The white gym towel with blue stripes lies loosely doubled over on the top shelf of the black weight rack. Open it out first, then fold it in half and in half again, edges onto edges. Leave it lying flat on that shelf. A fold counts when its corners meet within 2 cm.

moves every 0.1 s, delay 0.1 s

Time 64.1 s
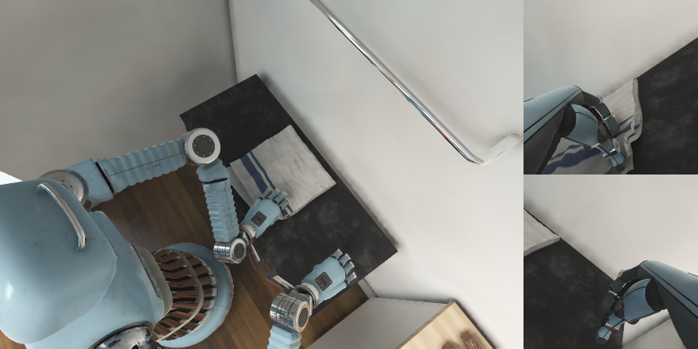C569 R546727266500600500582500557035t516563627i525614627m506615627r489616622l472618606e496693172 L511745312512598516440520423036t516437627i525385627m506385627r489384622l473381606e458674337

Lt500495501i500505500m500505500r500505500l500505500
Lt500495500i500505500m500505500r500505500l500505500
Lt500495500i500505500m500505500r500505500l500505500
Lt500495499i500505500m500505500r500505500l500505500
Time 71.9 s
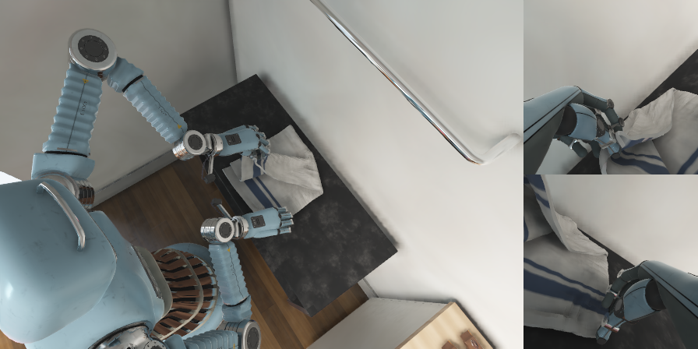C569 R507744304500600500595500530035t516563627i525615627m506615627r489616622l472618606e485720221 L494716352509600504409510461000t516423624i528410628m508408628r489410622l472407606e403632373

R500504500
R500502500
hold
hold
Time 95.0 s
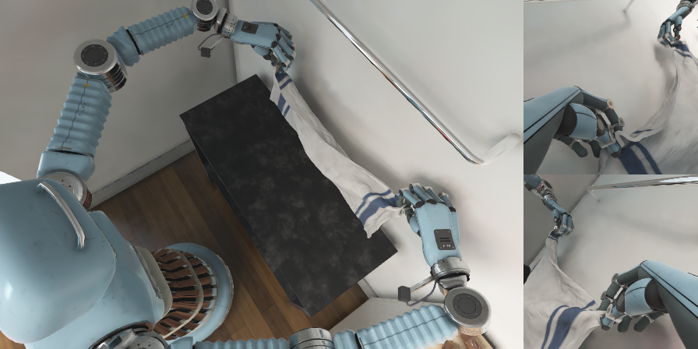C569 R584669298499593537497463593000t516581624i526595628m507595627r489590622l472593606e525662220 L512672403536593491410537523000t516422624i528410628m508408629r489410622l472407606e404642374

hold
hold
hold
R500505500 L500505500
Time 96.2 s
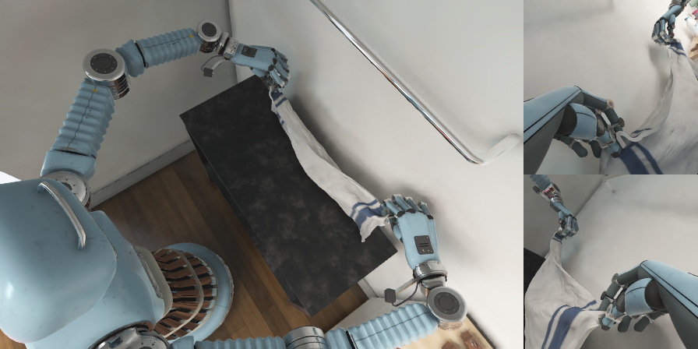C569 R581690296497594533492467594000t516581624i526595628m507595627r489590622l472593606e523672218 L508694400531595491409533525000t516422624i528410628m508408629r489410622l472407606e402650375

R470518480494490499500e494513476 L469517479502503506500
R470520481494490500500 L470518479502503506500
R472523483495491500500 L472521480501503506500
R474526484495492499500 L474524482501502505500
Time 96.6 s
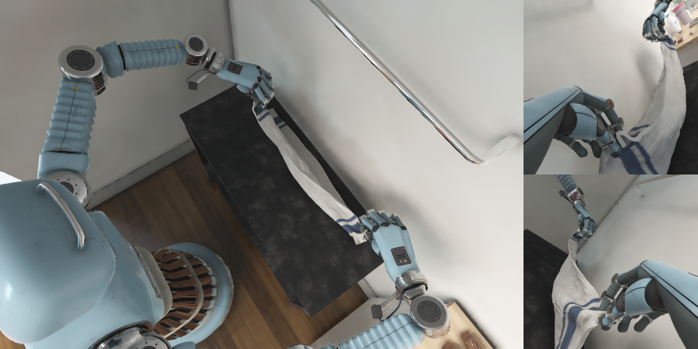C569 R569699287495597524478476594000t516581624i526596628m507595627r489590622l472593606e520679209 L495703392524597493407524529000t516422624i528410628m508408629r489410622l472407606e389647375

R476530485495493499500 L476526483502502505500
R478532486495493499500 L478529484502503505500
R480533488495494499500 L479530485501503505500
R480533489495494499500 L480530486501502505500
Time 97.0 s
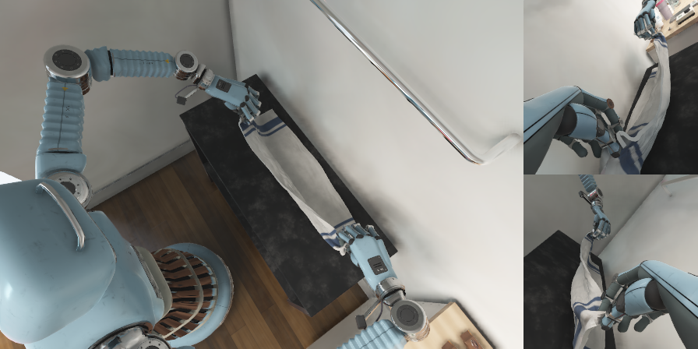C569 R558712280495599516467483593000t517581624i526596628m507595627r489590622l472593606e516686202 L484715384516599495407517532000t516422624i528410628m508408629r489410622l472407606e382647374

R480533488495494498500 L480530486502502505500
R481534488495494498500 L480530486502502505500
R481534488496494499500 L480530486501502505500
R481533488496495499500e490509489 L480530486501502504500
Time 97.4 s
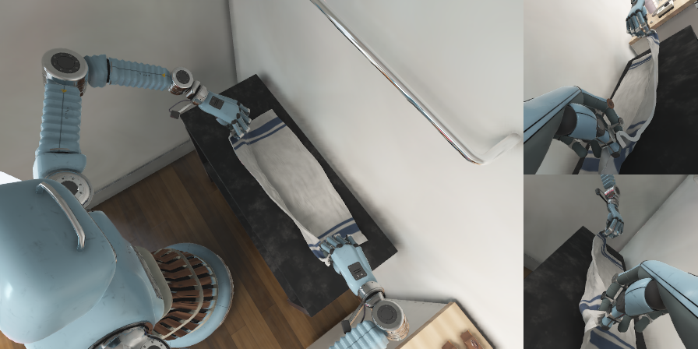C569 R550727275497600508459491591000t517581624i526596628m507595627r489590622l472593606e511692197 L475728378509600497407509535000t516422624i528410628m508408629r489410622l472407606e378649373

R481532489495495498500 L481529486502502504500
R484527490496495498500 L484524488502502504500
R487521492497496499500 L487519491501501503500
R492514495498498499500 L491513494501501502500
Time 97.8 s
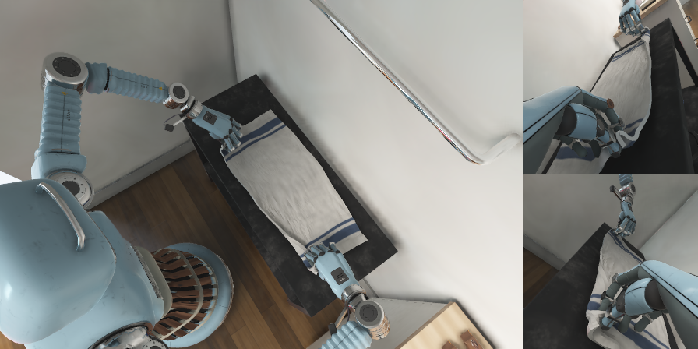C569 R542741269499600502452498588000t517581624i526596628m507595627r489590622l472593606e507696193 L467741372503600499408503538000t516422624i528410628m508408629r489410622l472407606e376651373

R495509497499499499500 L494508496501501502500
hold
R499501499500499500500
L500500500
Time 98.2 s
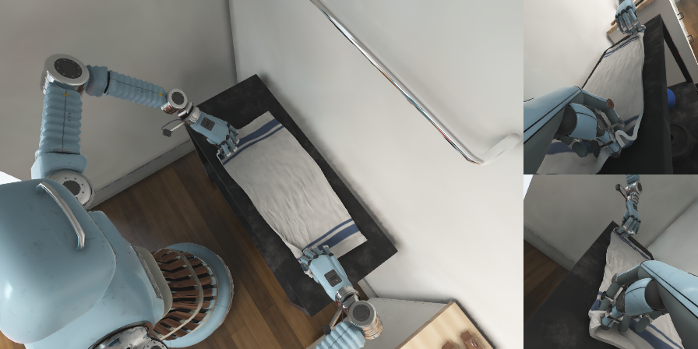C569 R540745268500600500450500587000t517581624i526596628m507595627r489590622l472593606e505697192 L464745370500600500408500539000t516422624i528410628m508408629r489410622l472407606e376652373

hold
Rt501515495 Lt501486497m498509496
Rt500508498i498494497m500500499r500506501l500506501 Lt500492500i496505497m498501498r500494501l500494501
Rt500494502i499508499m500511500r500515501l500516501 Lt500504503i498490499m500488499r500485501l499485501
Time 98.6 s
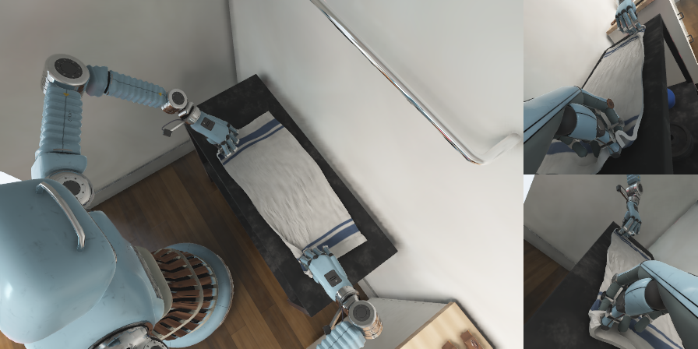C569 R540745268500600501449500586000t517581624i526596628m507595627r489591622l472593606e505697192 L464745370500600500408500539000t516422624i528410628m508408629r489410622l472407606e376652373

Rt500484502i499518499m500515500r500521500l500521500 Lt500514502i498479499m499480498r500479500l500480500
Rt500481502i499518499m500516500r500515500l500517500 Lt501517501i499480499m500482498r500485500l500486500
Rt500485501i500513500m500512500r500511499l501511499 Li499483499m499487499r500488499l501488499
Rt500495500i500505500m500506500r500506499 Lt500504500i499493500m500495500
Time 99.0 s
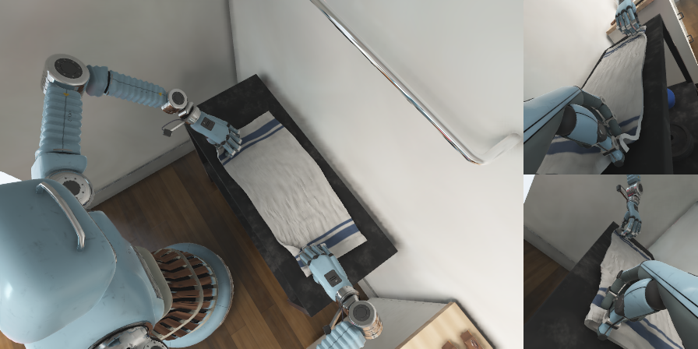C569 R540745268500600500449500586030t516566627i525613627m507611627r489611623l472614607e505697192 L464745370500600500408500539030t516435627i526389628m507388627r489390623l472387607e376652373

Ri500501500 Li499498500
Rt500498498i500499500 Lt500502498
Rt500502498 Lt500499498
hold
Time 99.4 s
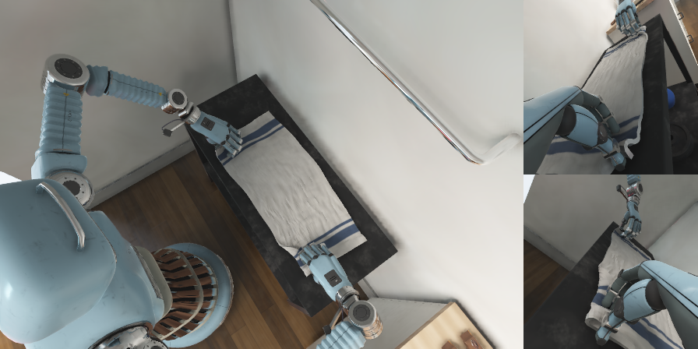C569 R540745268500600500449500586036t516562627i525615627m507615627r489616622l473618606e505697192 L464745370500600500408500539036t516438627i525385627m507385627r489384622l472382606e376652373

Rt500501500 Lt500499500
hold
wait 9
R497498498 L500496500
R492497495 L499492501499500500500
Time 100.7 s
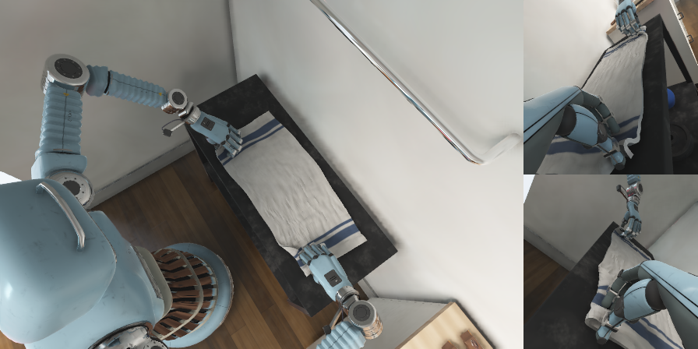C569 R539745268500600500449500586035t516563627i525615627m507615627r489616622l473618606e505697192 L464745370500600500408500539035t516437627i525385627m507385627r489384622l472382606e376652373

R485498490 L498488501
R480499485 L498485501
R477500482 L498484501
R477499482 L497484502500499500500
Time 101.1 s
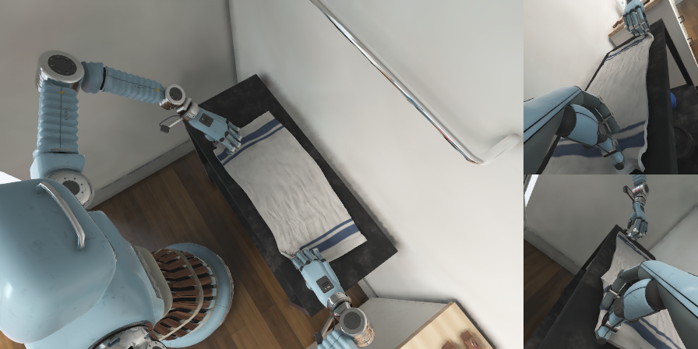C569 R533744263501600500449500586035t516563627i525615627m507615627r489616622l473618606e501698185 L464739371500600500408500539035t516437627i525385627m507385627r489384622l472382606e375649372

R483491485 L497483503500496500500
R491482488499500501500 L497483506500493500500
R501475492499502501500 L497485508500490500500
R509474496500504500500 L498487510500489500500
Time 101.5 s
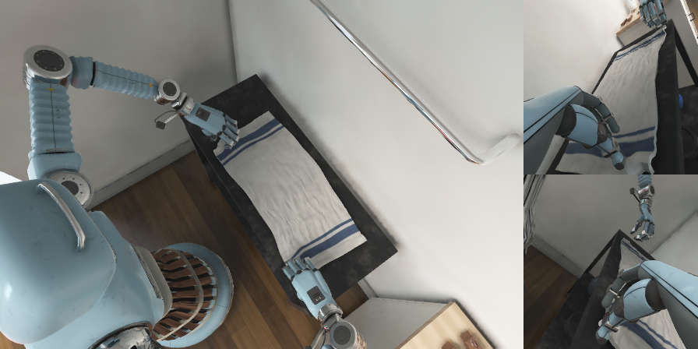C569 R527740257500600500450500586035t516563627i525615627m507615627r489616622l473618606e496696176 L463733372500600500406500534035t516437627i525385627m507385627r489384622l472382606e371644371

R513479500501509500500 L498490509500489500500
R515485503500514501500 L499493508500490500500
R514489504500517501500 L500495507500491500500
R514491505500518500500 L500495507500492499500
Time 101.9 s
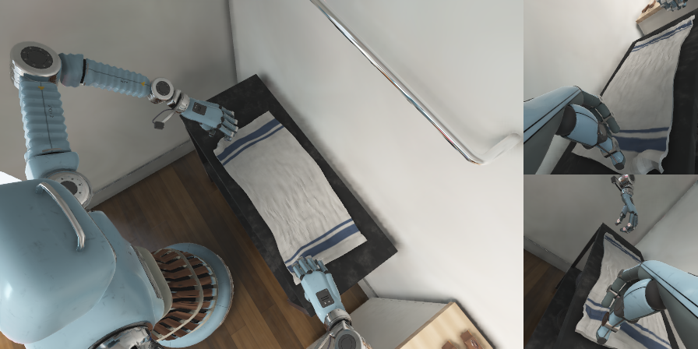C569 R533731257500600500465500594035t516563627i525615627m507615627r489616622l473618606e497693173 L462728376500600500401500516035t516437627i525385627m507385627r489384622l472382606e368639369

R514492504500517499500 L499495506500492500500
R513492503500516500500 L499496506500493500500
R511493503500514500500 L500496506500494500500
R509494503500511500500e499495495 L500497504500495500500
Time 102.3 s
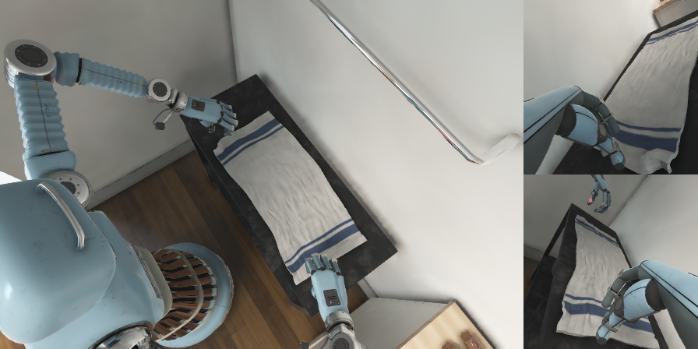C569 R538727258500600500487500599035t516563627i525615627m507615627r489616622l473618606e495692170 L462726379500600500400500506035t516437627i525385627m507385627r489384622l472382606e367637368

R506496502501507499500 L500498503500496500500
R503498501501504499500 L500499502
hold
hold
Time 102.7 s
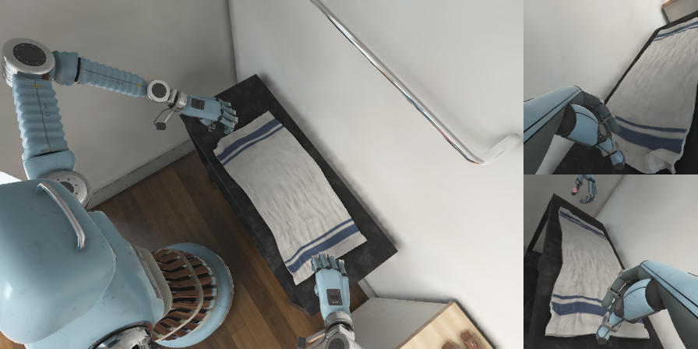C569 R541726260500600500499500600035t516563627i525615627m507615627r489616622l473618606e495691168 L462726381500600499400500500035t516437627i525385627m507385627r489384622l472382606e367636368

R500500500
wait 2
R498502499500499500500 L498502499500502500500
R497504499500498500500 L496505499500505500500
R494509498500496500500 L494509499500510500500
R492512497500495500500 L492512498500514500500
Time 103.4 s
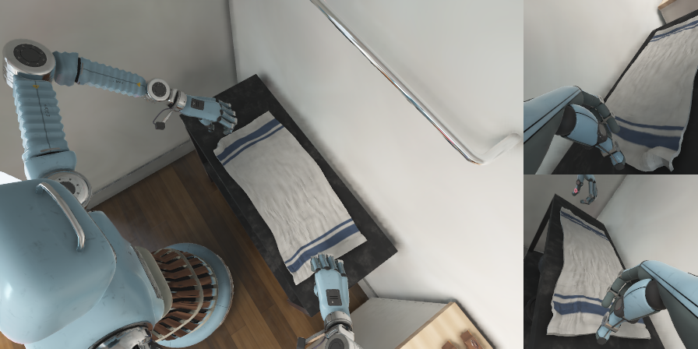C569 R540727259500600500498500600035t516563627i525615627m507615627r489616622l473618606e494691168 L461727380500600499400500503035t516437627i525385627m507385627r489384622l472382606e366637368

R491514496499494500500 L490514498501516500500
R491515497499494500500 L489514498501517500500
R491515497500493500500 L489515498500517500500
R491515496500493500500 L490515498500517500500
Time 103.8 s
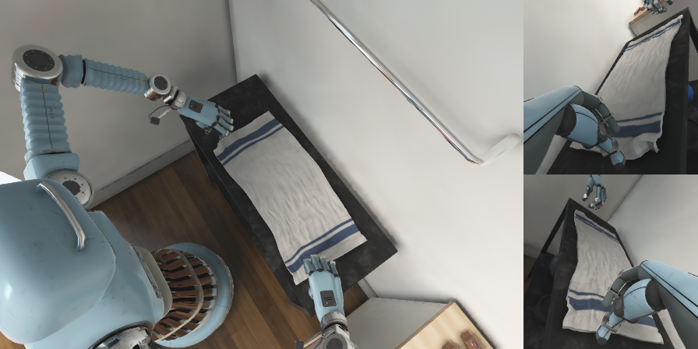C569 R537733258500600500489500599035t516563627i525615627m507615627r489616622l473618606e493693169 L457733380500600500404500527035t516437627i525385627m507385627r489384622l472382606e367643370

R491515496500494501500 L490515498500517500500
R491515497500494501500 L490515497500516500500
R493515498500495500500 L494516494500512501500
R495515499 L500516491500507501500
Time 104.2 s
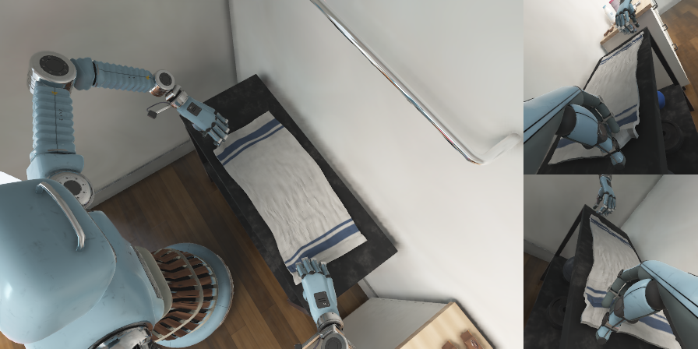C569 R533739256500600500481500598035t516563627i525615627m507615627r489616622l473618606e491696169 L453738379501600500412501548035t516437627i525385627m507385627r489384622l472382606e371649371

R497513499 L503514491
R499510500 L503510493
R500507500 L502507495
R501504499 L500504499
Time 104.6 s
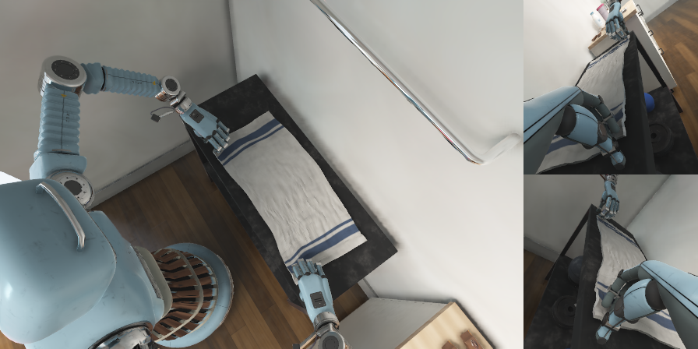C569 R531745256500600500477500597035t516563627i525615627m507615627r489616622l473618606e490698170 L453745375500600500417500556035t516437627i525385627m507385627r489384622l472382606e374654372

R503502497 L497502502
R504501496 L494501505
R505500496 L493500506
R505499496 L493500506
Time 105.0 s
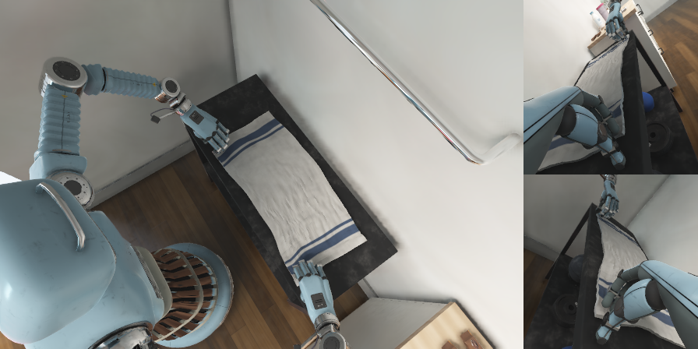C569 R532747255500600500477500597035t516563627i525615627m507615627r489616622l473618606e490699171 L452746376500600500417500556035t516437627i525385627m507385627r489384622l472382606e374654372

R504499496 L494499506i501500500
R503497496500501500500 L495497505500499500500
R502492498500503500500 L497492503500497500500
R501487499499505500500 L500486501500495500500
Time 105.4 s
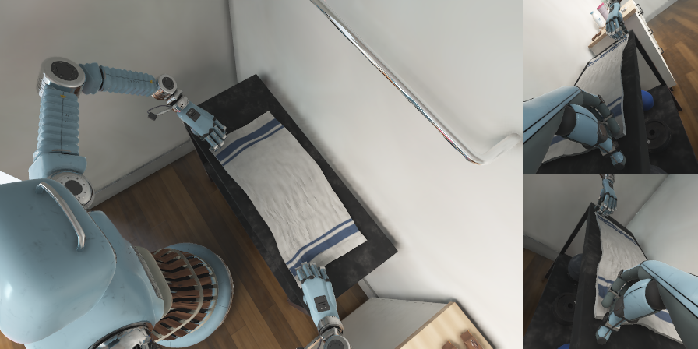C569 R534746254500600500478500598035t516563627i525615627m507615627r489616622l473618606e490698170 L449746378500600500417500555035t516437627i525385627m507385627r489384622l472382606e372654372

R501482500499507500500 L501481501501493500500i499500500
R501479501500508500500 L501480501500492500500
R500483500501507500500 L500483501500493500500
R500489500501504500500 L500489500500496500500
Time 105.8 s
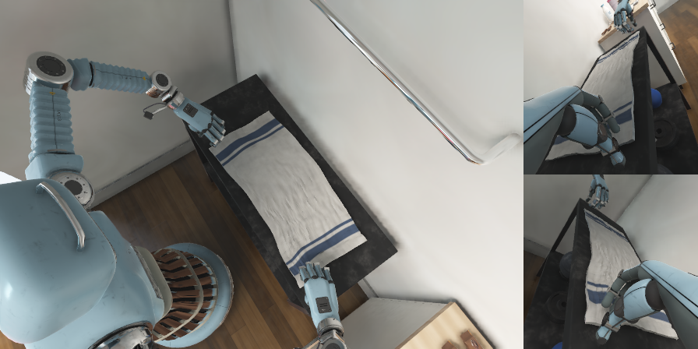C569 R535739253500600499488501599035t516563627i525615627m507615627r489616622l473618606e490695167 L450739379500600500412500547035t516437627i525385627m507385627r489384622l472382606e368647370

R500495500500502500500 L500494500
hold
hold
hold
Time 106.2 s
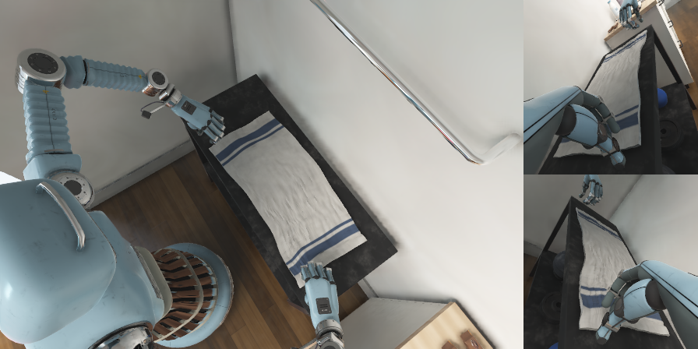C569 R535736254500600500492500600035t516563627i525615627m507615627r489616622l473618606e489694165 L450736379500600500410500543035t516437627i524385627m507385627r489384622l472382606e367645370

R503499501500502500500 L503500501500497500500
R506499504500505500500 L506500504500494500500
R510499507500510500500 L511499507500490500500
R514499509500514500500 L515498509500486500500
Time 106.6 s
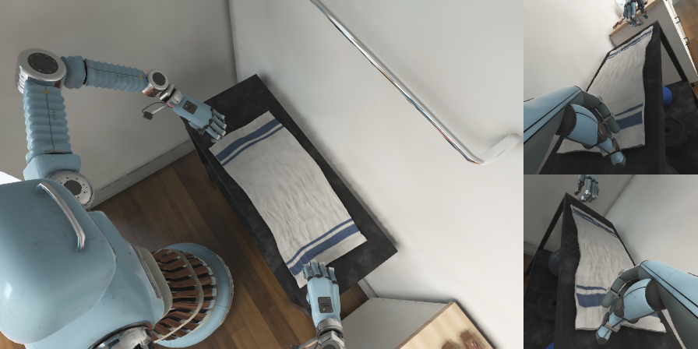C569 R536735254500600500496500600035t516563627i525615627m507615627r489616622l473618606e489694166 L451736380500600500408500539035t516437627i524385627m507385627r489384622l472382606e367645370

R516499511500516500500 L518498510500484499500
R517499512500516500500 L518498511500484499500
R518498512500517499500 L518499511500483500500
R518498512500517499500 L519498512500483500500
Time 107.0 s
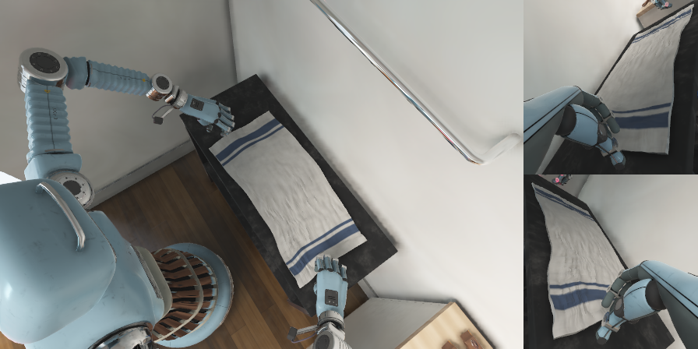C569 R544735260499600499522501598035t516563627i525615627m507615627r489616622l473618606e490695167 L459735385500600500401500514035t516437627i524385627m507385627r489384622l472382606e368645370

R517498512501516499500 L519498511500483500500
R517498512501517499500 L519498511501483500500
R517499511500517500500 L519498511501484500500
R517498512500517500500 L519498511500484500500
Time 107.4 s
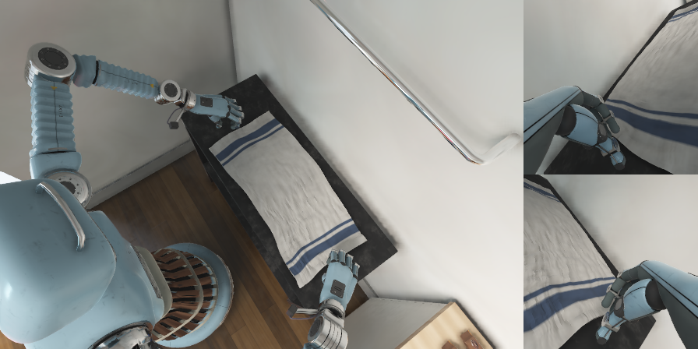C569 R551734265500600500543500590035t516563627i525615627m507615627r489616622l473618606e492698171 L466735389500600500400500491035t516437627i524385627m507385627r489384622l472382606e374642372

R518498512500517499500 L519498512500483500500
R518498512500516499500 L518498512501483500500
R517499512500516499500 L518498511501483500500
R517499512500517500500 L518499511500483500500
